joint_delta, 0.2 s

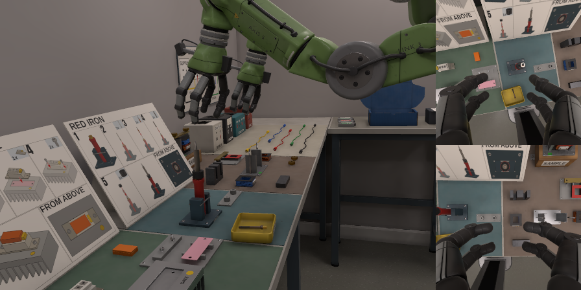R joints 0 -30 85 66 132 130 -137, 509 -195 236, 30 0 -96, 0 -100 0, 45, tips 18 -31 130, 18 31 131, -18 30 131, -18 -30 130. L joints -11 -17 80 66 122 145 -149, 522 109 279, 29 -6 -96, -22 -98 -1, 70, tips 18 43 146, 18 -43 146, -18 -43 146, -18 43 147. Torso joints 830. Base. Camera 211 882 382, 33 -92 -21, -95 -32 -6

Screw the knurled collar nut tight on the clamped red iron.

R500506497495501498501501t500500500i500500500m500500500r500500500 L512465499558511484519501t500500500i500500500m500500500r500500500 B500500500
